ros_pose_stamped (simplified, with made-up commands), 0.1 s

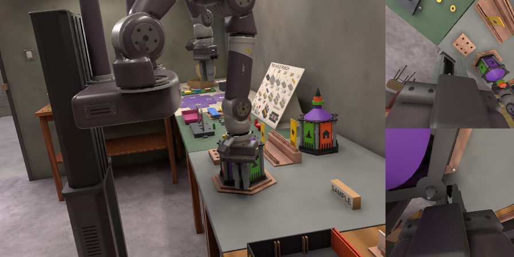R 290 -117 51, 0 0 -100, 85 -52 0, 14. L 292 331 298, 0 0 -100, 52 -85 0, 26. Base. Camera 84 -974 475, 9 96 -27, 99 -13 -11
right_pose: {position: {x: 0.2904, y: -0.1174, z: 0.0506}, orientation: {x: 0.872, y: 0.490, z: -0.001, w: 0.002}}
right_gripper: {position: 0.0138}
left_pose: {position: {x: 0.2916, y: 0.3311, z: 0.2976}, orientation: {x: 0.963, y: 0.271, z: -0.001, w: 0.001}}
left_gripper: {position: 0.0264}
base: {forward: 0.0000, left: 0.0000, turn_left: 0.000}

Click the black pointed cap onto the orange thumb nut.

right_pose: {position: {x: 0.2916, y: -0.1154, z: 0.1044}, orientation: {x: 0.872, y: 0.490, z: -0.002, w: 0.002}}
right_gripper: {position: 0.0000}
left_pose: {position: {x: 0.2911, y: 0.3311, z: 0.2978}, orientation: {x: 0.963, y: 0.271, z: -0.001, w: 0.001}}
base: {forward: -0.0001, left: 0.0000, turn_left: 0.000}
